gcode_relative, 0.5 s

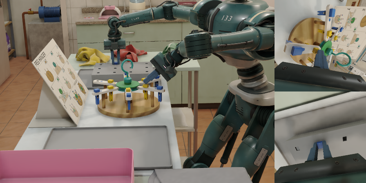R 379 -610 78, -1 -1 -100, -94 34 1, 17. L 405 -85 130, 63 -43 -65, 53 -37 76, 0. Base. Camera 1038 1613 697, -31 -89 -32, -94 34 -3

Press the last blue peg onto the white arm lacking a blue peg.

T1 G91 G1 X0.4 Y0.7 Z51.1 A-0.4 B-0.3 C-0.5 S0.0
T2 G91 G1 X0.0 Y0.0 Z0.0 A0.0 B0.0 C0.0 S0.2
